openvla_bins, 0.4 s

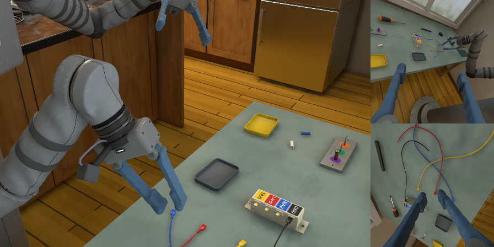R -29 138 675, 48 78 41, -83 25 49, 26. L -3 -238 998, 11 84 -53, -86 -19 -47, 124. Camera 571, 0 -86 -52

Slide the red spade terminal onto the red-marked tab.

140 134 144 160 159 163 54 128 128 128 128 128 128 255
